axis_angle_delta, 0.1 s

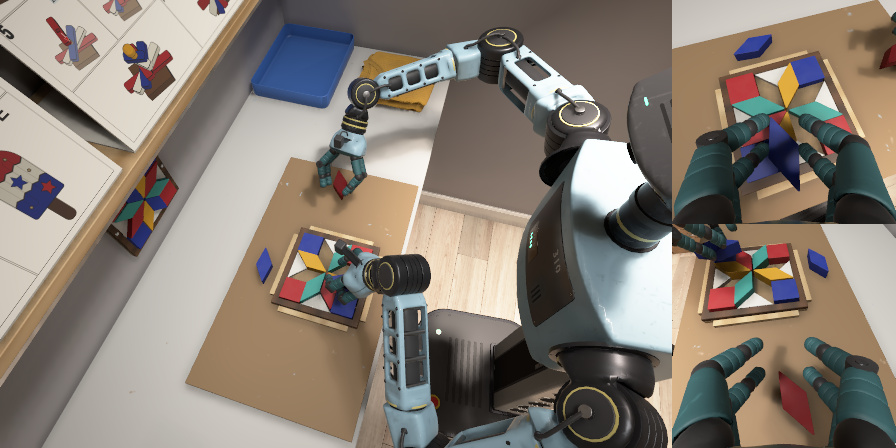R 512 -223 940, 16 67 -73, 97 -24 0, 42, tips 19 -29 131, 19 29 131, -19 29 131, -19 -29 131. L 454 10 948, 53 -24 -81, -41 -91 0, 29, tips 19 23 131, 19 -23 131, -19 -24 131, -19 24 131. Base. Camera 369 332 1743, 13 -48 -87, -98 -20 -4

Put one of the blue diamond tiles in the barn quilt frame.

right position: 0.5 -3.0 -1.1; rotation: 0.22 -0.09 0.97 7.4; gripper: 4.2; thumb: 0.0 0.0 0.0; index: 0.0 0.0 0.0; middle: 0.0 -0.1 0.0; ring: 0.0 0.1 0.0
left position: 0.6 -3.0 -0.6; rotation: 0.02 -0.03 1.00 13.4; gripper: 2.9; thumb: 0.0 0.0 0.0; index: 0.0 -0.1 0.1; middle: 0.0 0.5 -0.1; ring: 0.0 -0.4 -0.1
base: 0.0 0.0 0.0
